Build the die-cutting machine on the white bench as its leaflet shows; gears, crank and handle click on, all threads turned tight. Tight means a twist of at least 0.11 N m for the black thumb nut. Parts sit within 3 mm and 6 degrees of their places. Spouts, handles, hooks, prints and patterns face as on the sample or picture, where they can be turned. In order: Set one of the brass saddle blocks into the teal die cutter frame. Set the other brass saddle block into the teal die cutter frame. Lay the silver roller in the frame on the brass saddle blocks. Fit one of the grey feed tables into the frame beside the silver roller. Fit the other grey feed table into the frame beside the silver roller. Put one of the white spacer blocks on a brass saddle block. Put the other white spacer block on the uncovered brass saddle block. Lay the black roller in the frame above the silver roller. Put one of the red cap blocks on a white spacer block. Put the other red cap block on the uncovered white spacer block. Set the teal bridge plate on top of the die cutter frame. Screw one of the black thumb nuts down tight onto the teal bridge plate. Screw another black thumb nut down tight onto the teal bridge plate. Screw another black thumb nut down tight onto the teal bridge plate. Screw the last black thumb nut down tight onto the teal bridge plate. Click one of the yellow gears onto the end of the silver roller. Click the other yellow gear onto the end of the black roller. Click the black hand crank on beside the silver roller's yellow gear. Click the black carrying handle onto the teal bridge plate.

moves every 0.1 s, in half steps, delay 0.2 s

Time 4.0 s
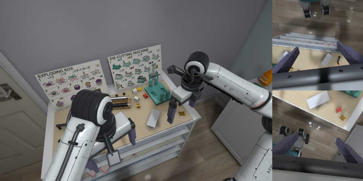C546 R542636337500600500581500558128e600596299 L475623290500600500418500442128e455584224

hold
R500496500 L500496500
R500486500e500486500 L500486500e500486500
R500474500e500472500 L500474500e499470498
R500462500e500462500 L500462500e500460500
R500452500e497458499 L500452500e502460504
R500450500e496456497 L500450500e503460505
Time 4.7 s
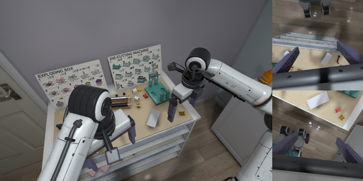C546 R542631337500600500581500558128e600592299 L475618290500600500418500442128e455581224

R500456500e497458499 L500456500e501460502
R500460500e500460500 L500460500e500460500
R500460500e500460500 L500460500e500460500
R500460500e500460500 L500460500e500460500
R500460500e500460500 L500460500e500460500
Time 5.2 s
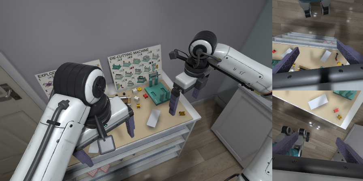C546 R542619337500600500581500558128e600581299 L475606290500600500418500442128e455570224

R500462500e500460500 L500462500e500460500
R500460500e500460500 L500460500e500460500
R500460500e500460500 L500460500e500460500
R500460500e500460500 L500462500e500460500
R500462500e500460500 L500462500e500460500
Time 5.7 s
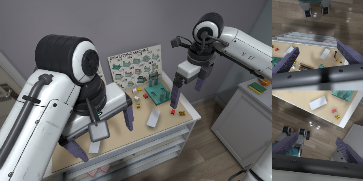C546 R542607337500600500581500558128e600570299 L475594290500600500418500442128e456559224

R500466500e503462501 L500466500e496458497
R500478500e506470503 L500476500e494462494
Re505486502 Le495480496
hold
hold
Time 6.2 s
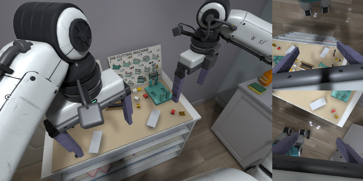C546 R542599337500600500581500558128e600560299 L475586290500600500418500442128e455548224

hold
hold
R500498500 B500500498
B500500492
B500500484
B500500475
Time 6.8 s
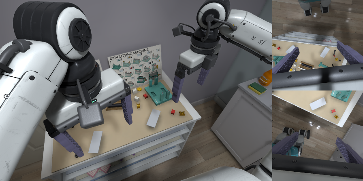C546 R542599337500600500582500558128e600559299 L475586290500600500418500443128e455548224

R502500499 L503500501 B500500467
B500500459
R503500501 B500500451
B500500445
B500500439
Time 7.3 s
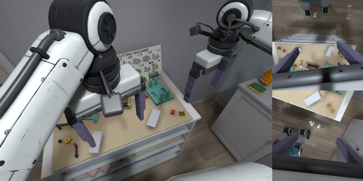C546 R555599335500600500587500549128e609559290 L483586295500600500413500451128e457548231

B500500433
B500500428
R502500499 B500500425
B500500423
B500500420
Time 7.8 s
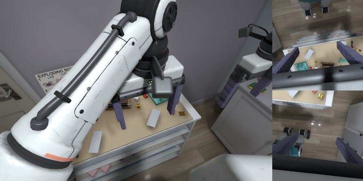C546 R584599324500600500596500527128e626559268 L505586302500600500403500474128e463548247

L502500499 B500500419
B500500419
R499498498 B500500420
B500500421
B500500423
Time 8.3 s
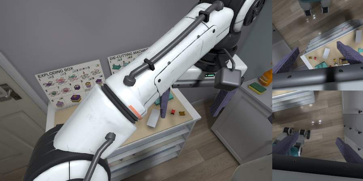C546 R615599300500600500600500496128e638559234 L533586304500600500400500504128e477548264

R500500500 B500500427
B500500432
B500500437
B500500443
B500500449
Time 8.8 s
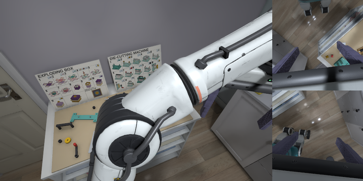C546 R637599271500600500595500468128e640559201 L559586298500600500405500532128e494548275

L499498503 B500500456
R499500503 B500500464
B500500472
B500500480
B500500489
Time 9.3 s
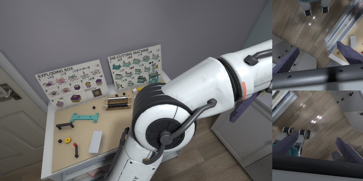C546 R646599249500600500587500451128e636559180 L574586290500600500413500549128e506548280

R499500503 L498500501 B502500497
B508500500
B519500500
B530500499
B541500499
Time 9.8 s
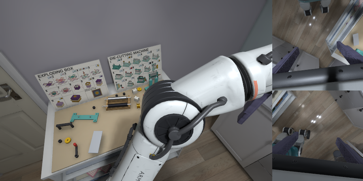C546 R647599246500600500585500448128e635559177 L578586289500600500415500553128e509548281

B550500499
R501500502 B556500498
L501502502 B561500498
B564500498
B565500499
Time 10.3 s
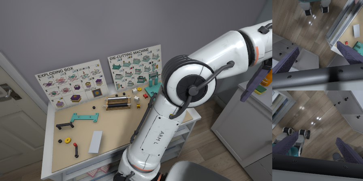C546 R660599265500600500585500448128e647559196 L590586309500600500415500553128e522548301

B564500499
B562500498
B557500498
B550500499
B542500499
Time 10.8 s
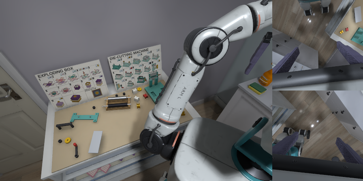C546 R679599295500600500585500447128e666559226 L609586339500600500416500553128e540548331

B533500499
B522500499
B511500500
B503500504
B499500515
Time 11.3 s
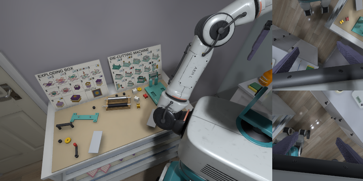C546 R691599313500600500585500447128e677559244 L621586357500600500416500554128e552548350

B499500529
B500500543
R500500504 L497500504 B501500555
R499500503 B501499564
R496500502 L498500501 B500499569
